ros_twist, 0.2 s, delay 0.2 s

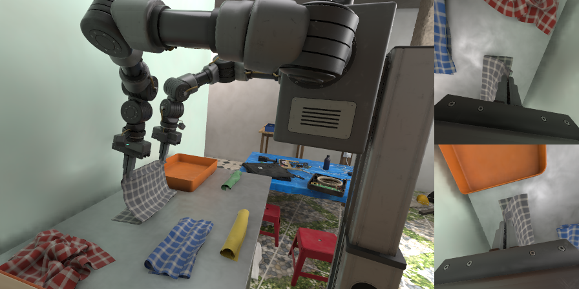R 622 -73 173, 16 3 -99, -98 -14 -17, 2. L 589 148 173, 16 2 -99, 98 14 17, 2. Base. Camera 34 686 452, 40 -89 -21, -90 -43 8

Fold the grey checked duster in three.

right_twist: {linear: {x: 0.045, y: 0.004, z: -0.045}, angular: {x: 0.00, y: -0.02, z: 0.00}}
right_gripper: {position: 0.000}
left_twist: {linear: {x: 0.045, y: 0.006, z: -0.043}, angular: {x: 0.00, y: -0.06, z: 0.00}}
left_gripper: {position: 0.000}
cmd_vel: {linear: {x: 0.000, y: 0.000}, angular: {z: 0.00}}
